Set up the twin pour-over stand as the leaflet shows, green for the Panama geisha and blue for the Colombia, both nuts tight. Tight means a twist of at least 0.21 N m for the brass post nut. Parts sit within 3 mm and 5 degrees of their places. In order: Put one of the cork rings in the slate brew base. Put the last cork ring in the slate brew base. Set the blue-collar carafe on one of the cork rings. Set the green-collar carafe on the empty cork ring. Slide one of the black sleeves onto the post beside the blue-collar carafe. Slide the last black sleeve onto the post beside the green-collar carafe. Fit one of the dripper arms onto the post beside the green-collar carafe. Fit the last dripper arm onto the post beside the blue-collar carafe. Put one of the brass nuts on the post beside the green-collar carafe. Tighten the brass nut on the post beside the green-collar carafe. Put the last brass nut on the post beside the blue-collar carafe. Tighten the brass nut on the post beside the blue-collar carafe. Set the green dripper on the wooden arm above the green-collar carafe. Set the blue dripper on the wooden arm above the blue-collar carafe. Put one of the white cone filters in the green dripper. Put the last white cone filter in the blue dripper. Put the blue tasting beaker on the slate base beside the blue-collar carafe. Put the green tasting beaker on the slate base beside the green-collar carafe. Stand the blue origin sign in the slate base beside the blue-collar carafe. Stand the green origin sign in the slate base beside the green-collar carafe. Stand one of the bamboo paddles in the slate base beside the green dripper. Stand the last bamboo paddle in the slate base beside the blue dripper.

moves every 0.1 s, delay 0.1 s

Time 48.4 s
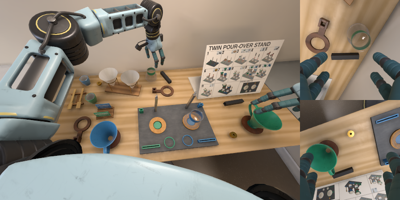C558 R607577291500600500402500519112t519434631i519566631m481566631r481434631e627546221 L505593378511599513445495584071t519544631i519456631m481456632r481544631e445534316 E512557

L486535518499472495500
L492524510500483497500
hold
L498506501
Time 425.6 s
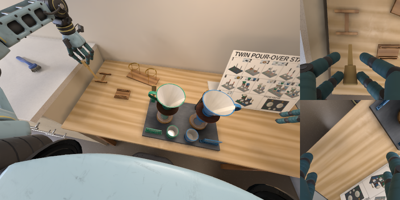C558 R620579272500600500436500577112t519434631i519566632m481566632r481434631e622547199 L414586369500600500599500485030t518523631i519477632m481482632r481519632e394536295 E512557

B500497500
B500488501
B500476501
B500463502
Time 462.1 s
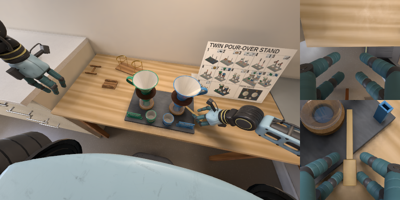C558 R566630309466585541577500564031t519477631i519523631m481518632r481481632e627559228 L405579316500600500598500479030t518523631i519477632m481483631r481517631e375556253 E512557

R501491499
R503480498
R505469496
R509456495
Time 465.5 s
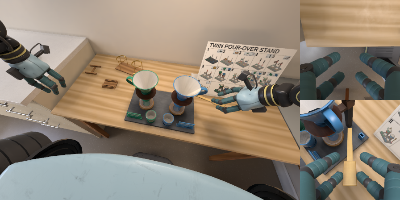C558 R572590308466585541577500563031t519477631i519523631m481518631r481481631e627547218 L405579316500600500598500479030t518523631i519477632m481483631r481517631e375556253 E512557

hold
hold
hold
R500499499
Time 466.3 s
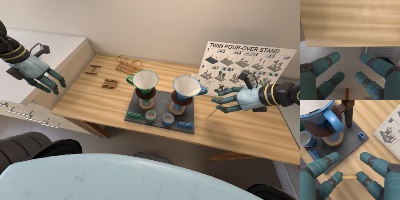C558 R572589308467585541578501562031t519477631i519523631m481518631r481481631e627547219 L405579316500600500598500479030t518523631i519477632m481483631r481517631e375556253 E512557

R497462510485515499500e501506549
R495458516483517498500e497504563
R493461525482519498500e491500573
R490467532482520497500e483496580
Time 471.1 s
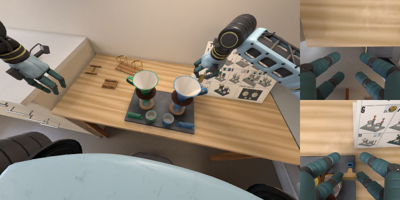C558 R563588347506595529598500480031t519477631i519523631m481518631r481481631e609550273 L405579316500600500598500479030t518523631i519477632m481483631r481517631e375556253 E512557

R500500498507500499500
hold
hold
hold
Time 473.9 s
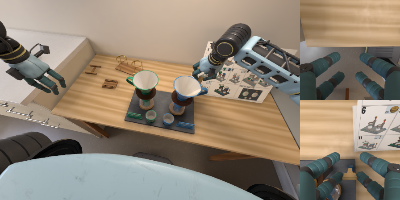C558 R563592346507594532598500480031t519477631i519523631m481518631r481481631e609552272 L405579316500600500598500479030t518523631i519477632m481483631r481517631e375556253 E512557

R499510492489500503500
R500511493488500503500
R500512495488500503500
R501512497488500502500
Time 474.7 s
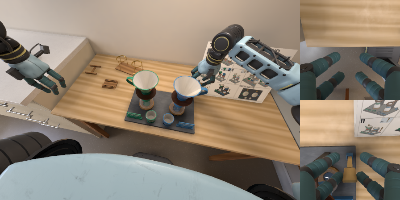C558 R563598343502599511598500480031t519477631i519523631m481518631r481481631e606554275 L405579316500600500598500479030t518523631i519477632m481483631r481517631e375556253 E512557

hold
R501502500
hold
hold
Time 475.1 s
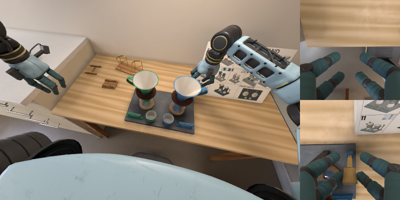C558 R563600343502600506598500480031t519477631i519523631m481518631r481481631e604555277 L405579316500600500598500479030t518523631i519477632m481483631r481517631e375556253 E512557

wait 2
Rm500499500r500501500
Rt500499500i500501500m500501500r500499500
Rt500496500i500504500m500504500r500496500
Rt500494500i500506500m500506500r500494500
Rt500496500i500504500m500509500r500492500
hold
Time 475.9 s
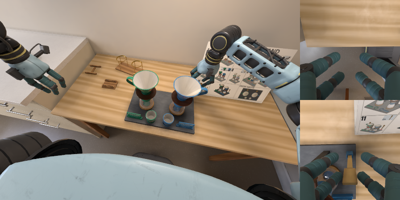C558 R563600343502600506598500480037t519474631i519526631m481521631r481478631e604555277 L405579316500600500598500479030t518523631i519477632m481483631r481517631e375556253 E512557

hold
hold
R500498498
R501496498e500494501
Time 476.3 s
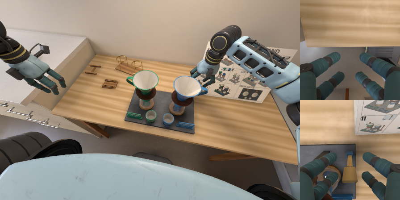C558 R563600343502600506598500480040t519472631i519528631m481528631r481472631e604555277 L405579316500600500598500479030t518523631i519477632m481483631r481517631e375556253 E512557

R501487498499500501500
R503477496
R507463491
R514452483
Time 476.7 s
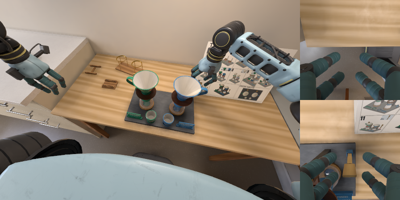C558 R563596343501600505598500480040t519472631i519528631m481528631r481472631e605552277 L405579316500600500598500479030t518523631i519477632m481483631r481517631e375556253 E512557

R523447473499500500500
R532448463e524477474
R540455454498500500500e530477463
R545464447e533482454
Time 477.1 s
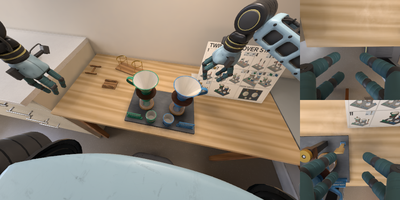C558 R570580335501600505598500480040t519472631i519528631m481528631r481472631e609547272 L405579316500600500598500479030t518523631i519477632m481483631r481517631e375556253 E512557

R548475442497500501500e534492446
R550484439e531498442
R552491437496500501500e528502437
R552497437e523503434
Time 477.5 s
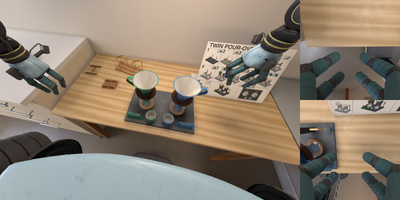C558 R584572318500600504598501480040t519472631i519528631m481528631r481472631e620543257 L405579316500600500598500479030t518523631i519477632m481483631r481517631e375556253 E512557

R551502438
R549508441497500500500
R542514448
R535518457497501500500
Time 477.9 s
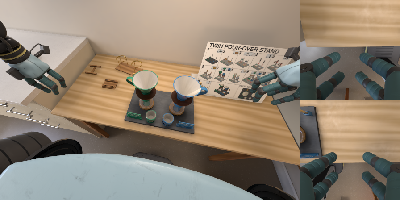C558 R600573300500600502598501480040t519472631i519528631m481528631r481472631e627544235 L405579316500600500598500479030t518523631i519477632m481483631r481517631e375556253 E512557

R524518471
R514515482
R507509491
hold
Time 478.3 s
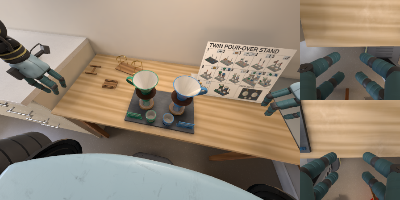C558 R608578291500600500598500479040t519472631i519528631m481528631r481472631e627546221 L405579316500600500598500479030t518523631i519477632m481483631r481517631e375556253 E512557

hold
R500500498
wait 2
R500496502500503500500
R501491506500508500500
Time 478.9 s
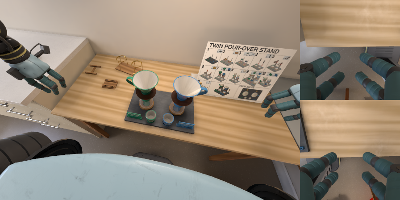C558 R608579291500600500598500479040t519472631i519528631m481528631r481472631e627546220 L405579316500600500598500479030t518523631i519477632m481483631r481517631e375556253 E512557

R503487516500518500500
R505486526500528500500
R507494533500535500500
R507503535500536500500
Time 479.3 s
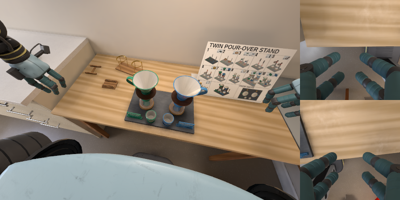C558 R609576295500600500594500465040t519472631i519528631m481528631r481472631e627545225 L405579316500600500598500479030t518523631i519477632m481483631r481517631e375556253 E512557

R506511528500530500500
R504513518501522499500
R502510509501513499500
hold
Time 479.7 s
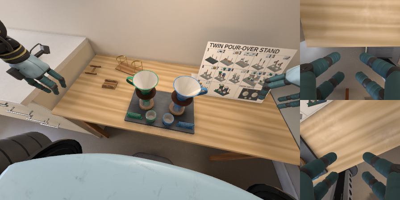C558 R611577304499600499577500436040t519472631i519528631m481528631r481472631e627546233 L405579316500600500598500479030t518523631i519477632m481483631r481517631e375556253 E512557

hold
hold
hold
R496500502500499500500t500504500i500496500m500496500r500504500
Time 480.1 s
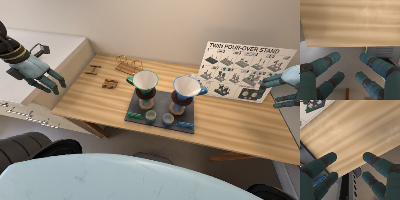C558 R611579305500600500573500431040t519472631i519528631m481528631r481472631e627546234 L405579316500600500598500479030t518523631i519477632m481483631r481517631e375556253 E512557

R492501505500497500500t500504499i500494499m500494499r500506499
R482502513500494500500t500504500i500496500m500496500r500504500
R472504522500491500500t500503500i500495499m500495499r500505499
R461505531500487500500t500499500i500500501m500499500r500501500
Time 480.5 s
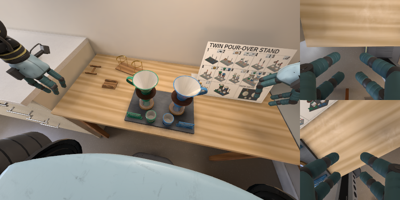C558 R608579308500600500575500434032t519476631i519524631m481524631r481476631e627546236 L405579316500600500598500479030t518523631i519477632m481483631r481517631e375556253 E512557

R452506538501484500500t500500501i500501500r500499500
R446507543501482500500t500499500m500501500r500499500
R443508545501481500500i500501500e476500556 Le500499500
R441508546501481500500e471499557
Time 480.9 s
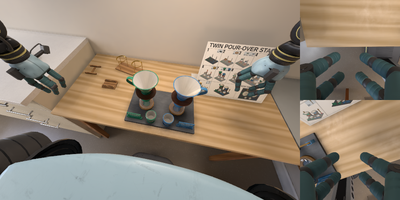C558 R594581319500600499585500447032t519476631i519524631m481523631r481476631e623547250 L405579316500600500598500479030t518523631i519477632m481483631r481517631e375556253 E512557

R441508546501480500500e467499555
R442508545501481500500e463499552
R445508544501481500500
R452510538501484501500
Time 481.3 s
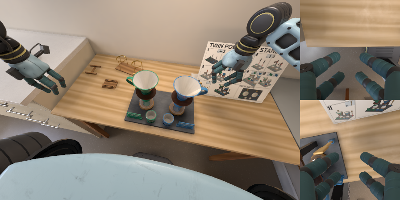C558 R576584334500600499594499466033t519475631i519524631m481524631r481476631e614547267 L405579316500600500598500479030t518523631i519477632m481483631r481517631e375556253 E512557

R461511530501487501500
R474512520502491500500
R485510511
hold
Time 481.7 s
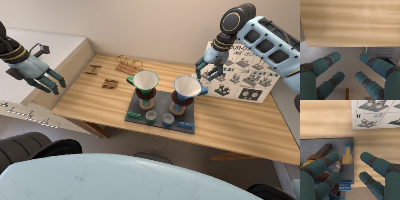C558 R564588343500600499598500479033t519475631i519524631m481524631r481476631e603547278 L405579315500600500598500479030t518523631i519477632m481483631r481517631e375556253 E512557

hold
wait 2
R501500499
hold
hold
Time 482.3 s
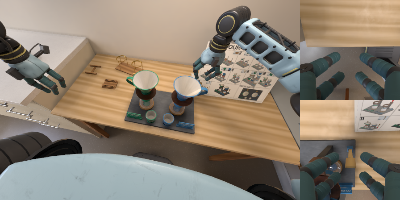C558 R563589344500600500598500481033t519475631i519524631m481524631r481476631e601548279 L405579316500600500598500479030t518523631i519477632m481483631r481517631e375556253 E512557

hold
hold
R501500498
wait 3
R501506499
R502513499
R502521499499499501500
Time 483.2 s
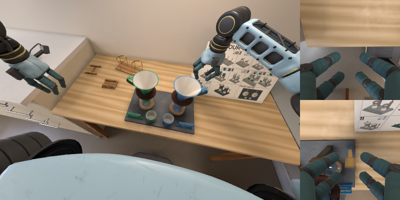C558 R563589344500600500598500481033t519475631i519524631m481524631r481476631e602548279 L405579316500600500598500479030t518523631i519477632m481483631r481517631e375556253 E512557

R502526498
R502523498
R501518498
R501510499
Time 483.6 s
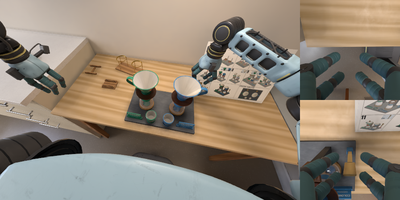C558 R563596344500600499598500481033t519475631i519524631m481524631r481476631e602551279 L405579316500600500598500479030t518523631i519477632m481483631r481517631e375556253 E512557

hold
hold
hold
hold
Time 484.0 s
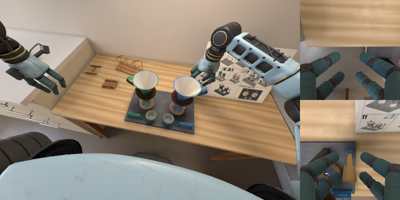C558 R563599344500600499598500481033t519475631i519524631m481524631r481476631e602553279 L405579316500600500598500479030t518523631i519477632m481483631r481517631e375556253 E512557

Rm500499500r500501500
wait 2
Rm500499500r500501500
Rr500501500
Rm500499500
Rr500501500
Rm500499500r500501500
Rm500499500
Rr500501500
Rm500499500r500501500
Rm500499500
Rr500501500
Rm500499500r500501500
Rm500499500
Rr500501500
Rm500499500r500501500
Rm500499500
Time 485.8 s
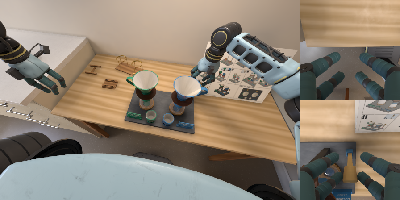C558 R563599344500600499598500481033t519475631i519524631m481520631r481481631e602553279 L405579316500600500598500479030t518523631i519477632m481483631r481517631e375556253 E512557

Rr500501500
Rm500499500
hold
Rr500501500
Rm500499500
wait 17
R500499498
R499499497
R499499496
R499500496
R499500496
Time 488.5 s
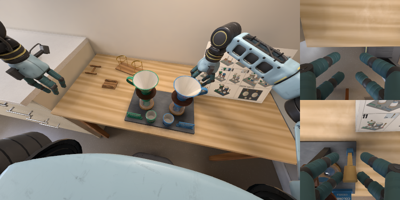C558 R563599343500600499598500481033t519475631i519524631m481520631r481481631e602553279 L405579316500600500598500479030t518523631i519477632m481483631r481517631e375556253 E512557

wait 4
Rm500502500r500498500
hold
hold
Rm500502500r500498500
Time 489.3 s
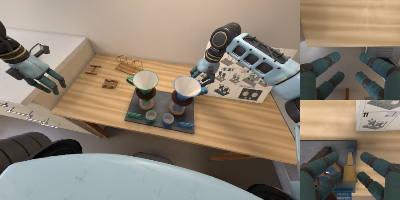C558 R562599343500600499598500481033t519475631i519524631m481521631r481479631e603553278 L405579316500600500598500479030t518523631i519477632m481483631r481517631e375556253 E512557

Rm500502500r500498500
Rm500503500r500497500
Rm500502500
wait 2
R501495499t500496500i500504500m500504500r500496500
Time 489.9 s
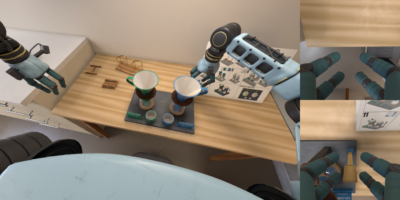C558 R562599343500600499598500481033t519475631i519524631m481524631r481476631e603553278 L405579316500600500598500479030t518523631i519477632m481483631r481517631e375556253 E512557

R501488499
R502474498501502500500t500497500
R504461496500504500500m500502500e501482501
R510448491500508500500e504476497
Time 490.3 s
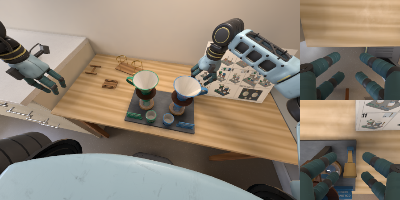C558 R562595343499600500598500481040t519472631i519528631m481527631r481473631e603552278 L405579316500600500598500479030t518523631i519477632m481483631r481517631e375556253 E512557

R518441485500511500500e511470489
R531445476500514500500e520470479
R542453467500516500500e529469466
R553468458500518500500e535478456
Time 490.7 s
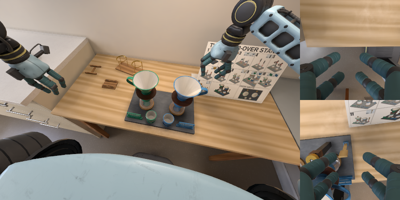C558 R570576337500600501595501467040t519472631i519528631m481528631r481472631e608541273 L405579315500600500598500479030t518523631i519477632m481483631r481517631e375556253 E512557

R559481453499518500500
R562493450499518500500
R563501449499518500500
R563508450499518500500
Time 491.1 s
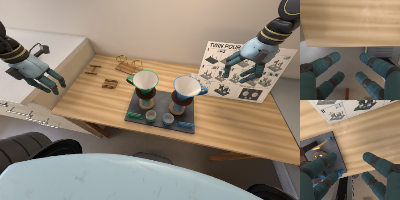C558 R588572323499600501587501450040t519472631i519528631m481528631r481472631e620539257 L405579316500600500598500479030t518523631i519477632m481483631r481517631e375556253 E512557

R560513451499518500500
R554516456499516500500
R546516462499514500500
R534513472499510499500
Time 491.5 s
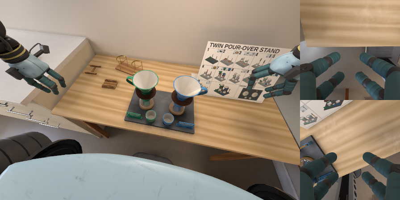C558 R605576310499600501576501435040t519472631i519528631m481528631r481472631e626543239 L405579316500600500598500479030t518523631i519477632m481483631r481517631e375555253 E512557

R522510481499507499500
R512506489
hold
hold
